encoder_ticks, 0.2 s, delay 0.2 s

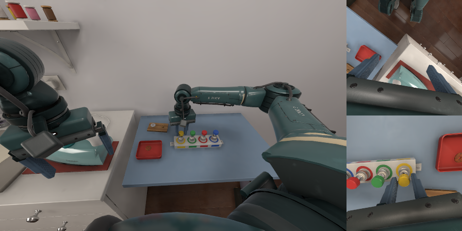R joints 86 58 -91 108 -94 86 -113, 437 -265 85, 0 0 -100, 28 96 0, 32. L joints 104 30 -80 117 -71 100 -91, 343 75 247, 0 0 -100, 0 100 0, 110. Torso joints 353. Base. Camera 106 -41 495, 70 -38 -61, -48 -88 0
3022,2708,1014,3277,983,3032,757,32,3232,2394,1138,3374,1237,3181,1011,110,353,0,0,2048

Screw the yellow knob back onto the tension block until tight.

3021,2708,1016,3276,983,3033,681,17,3232,2394,1138,3374,1237,3181,1011,110,353,0,0,2048
